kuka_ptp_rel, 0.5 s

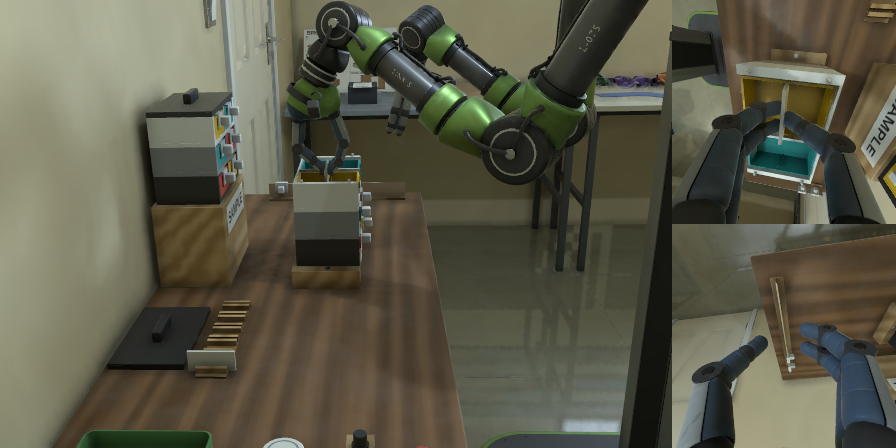R joints 26 -6 130 -30 -94 -120, 405 -427 177, 24 0 -97, 3 100 1, 35, tips 0 -27 146, 12 25 147, -12 25 147. L joints -29 21 103 -14 -95 -157, 534 -9 202, -14 0 -99, 99 -1 -14, 0, tips 0 6 144, 12 -8 146, -12 -8 146. Torso joints 627. Base. Camera 440 1188 542, 6 -94 -35, -100 -6 -3

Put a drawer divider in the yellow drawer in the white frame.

R: PTP_REL {A1 0.02, A2 -0.03, A3 0.05, A4 0.02, A5 0.00, A6 -0.02}
R: GRIP(35.5)
L: PTP_REL {A1 -0.01, A2 -0.64, A3 -0.47, A4 0.01, A5 1.09, A6 0.29}
L: GRIP(0.4)
